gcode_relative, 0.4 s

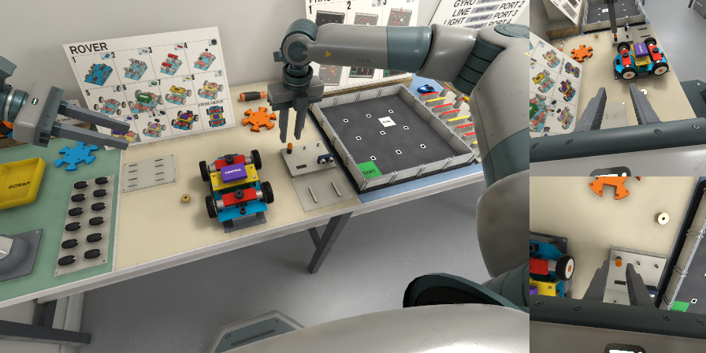R 606 -234 84, 0 0 -100, 3 -100 0, 33. L 612 178 188, 0 -78 -62, -100 0 0, 46. Base. Camera 127 -20 585, 57 -16 -80, -27 -96 0

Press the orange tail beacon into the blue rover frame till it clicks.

T1 G91 G1 X-1.1 Y-0.3 Z-2.9
